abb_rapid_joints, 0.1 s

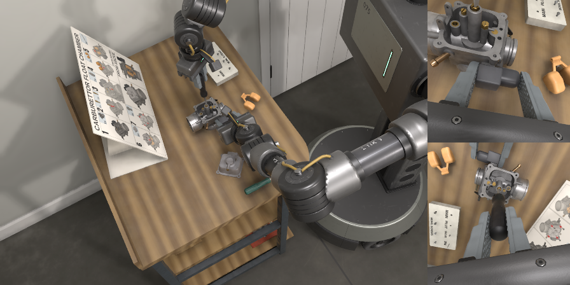R joints 126 7 -131 87 -55 37 -144, 574 -127 1006, 0 0 -100, 74 67 0, 19. L joints 89 15 -124 98 0 -7 -92, 525 -86 834, 17 -80 -57, -98 -22 0, 50. Torso joints 671. Base. Camera 623 654 1989, -3 -50 -86, -96 26 -12
T_ROB_R: MoveAbsJ [126.0,6.9,-131.4,87.3,-55.4,37.3,-143.9], vmax, fine, tool0;
T_ROB_R: g_MoveTo 19.4;
T_ROB_L: MoveAbsJ [88.5,14.9,-124.3,98.3,-0.3,-7.0,-92.4], vmax, fine, tool0;
T_ROB_L: g_MoveTo 50.4;
Set_torso [671.3];
Set_base [0.0,0.0,0.0];

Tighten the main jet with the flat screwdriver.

T_ROB_R: MoveAbsJ [126.2,6.9,-131.5,87.0,-55.5,37.6,-144.1], vmax, fine, tool0;
T_ROB_R: g_MoveTo 0.0;
T_ROB_L: MoveAbsJ [88.5,14.8,-124.3,98.3,-0.4,-7.1,-92.3], vmax, fine, tool0;
T_ROB_L: g_MoveTo 40.4;
